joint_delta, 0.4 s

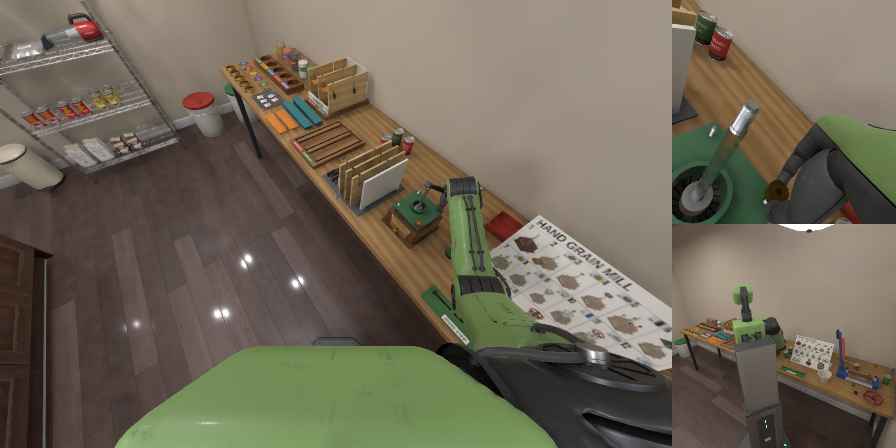R joints 26 21 71 -66 33, 608 -386 148, 0 0 -100, 80 -60 0, 10, tips 16 28 124, 16 61 125, 7 45 63, -10 43 56. Torso joints 922. Base. Head 0 58. Camera 119 0 803, 53 0 -85, 0 -100 0

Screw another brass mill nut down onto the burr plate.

R500496474528494490t501511497i501489497m500500500r500500500 B500500500
